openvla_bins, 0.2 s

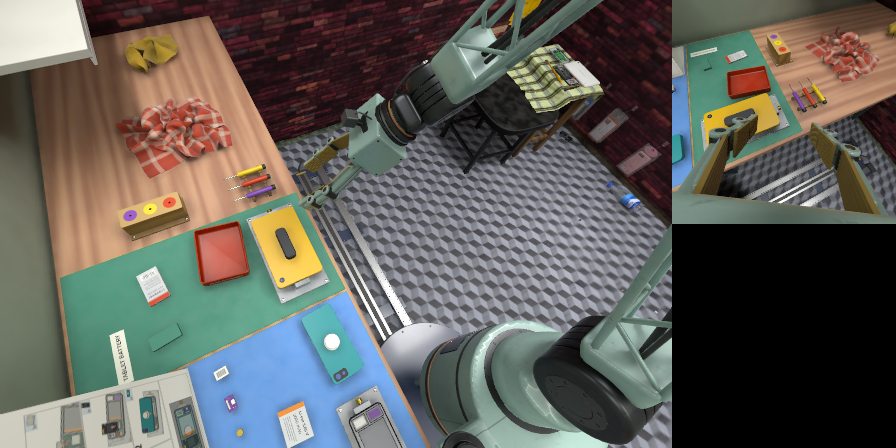R -57 -96 744, -67 36 65, 6 -85 53, 103. Camera 750, 8 -45 -89

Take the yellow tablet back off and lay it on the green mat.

114 151 112 134 117 103 149
